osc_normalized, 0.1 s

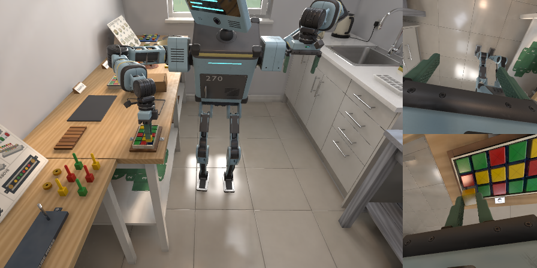R 551 -327 70, 19 0 -98, -98 -5 -19, 24. L 332 320 299, 0 0 -100, 0 -100 0, 110. Base. Camera 1331 -51 675, -80 -5 -60, -6 100 1

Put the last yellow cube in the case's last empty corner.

[0.000, 0.004, -0.021, -0.004, 0.007, 0.004, 0.59, 0.000, 0.000, 0.000, 0.000, 0.000, 0.000, -1.00, 0.000, 0.000, 0.000]
